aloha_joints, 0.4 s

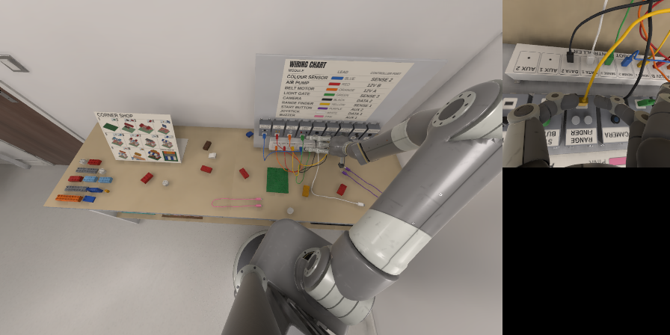R joints 4 41 7 117 -52 -29 -53, 680 139 183, 54 44 -72, -59 81 5, 23, tips 0 -24 158, 30 124 157, 0 22 160, -30 125 157. Torso joints 853. Base. Head 33 62. Camera -6 192 923, 39 26 -88, 54 -84 0
[0.066, 0.707, 0.118, 2.037, -0.914, -0.512, -0.920, 0.15, 0.000, -0.024, 0.158, 0.030, 0.124, 0.157, 0.000, 0.022, 0.160, -0.030, 0.125, 0.157, 0.853, 0.000, 0.000, 0.000, 0.575, 1.081]

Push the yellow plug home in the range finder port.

[0.077, 0.751, 0.092, 2.101, -0.645, -0.751, -1.071, 0.15, 0.000, -0.025, 0.158, 0.030, 0.124, 0.157, 0.000, 0.023, 0.160, -0.030, 0.125, 0.157, 0.853, 0.000, 0.000, 0.000, 0.575, 1.081]
